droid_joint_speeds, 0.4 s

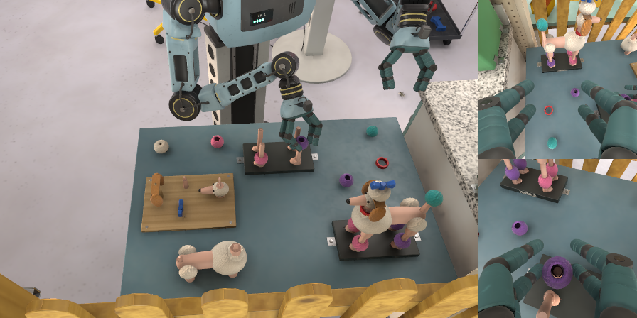R joints 13 15 -56 129 -17 -101 145, 410 -43 126, 67 -3 -74, -4 -100 0, 32, tips 19 -24 131, 19 24 131, -19 26 131, -19 -25 131. L joints 27 36 -6 137 53 -99 104, 471 178 310, 62 -36 -69, -50 -87 0, 58, tips 19 37 131, 19 -37 131, -19 -37 131, -19 37 131. Torso joints 686. Base. Camera 916 -486 981, -51 25 -82, 43 90 0

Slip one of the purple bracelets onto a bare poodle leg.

[0.05, -0.15, 0.25, -0.25, 0.44, -0.14, -0.15, 0.71, 0.000, 0.000, 0.000, 0.000, 0.000, 0.000, 0.000, -0.003, 0.000, 0.000, 0.003, -0.001, 0.00, 0.00, 0.00, 0.00, 0.00, 0.00, 0.00, 0.48, 0.000, 0.000, 0.000, 0.000, 0.000, 0.000, 0.000, 0.000, 0.000, 0.000, 0.000, 0.000, -0.001, 0.000, 0.000, 0.000]
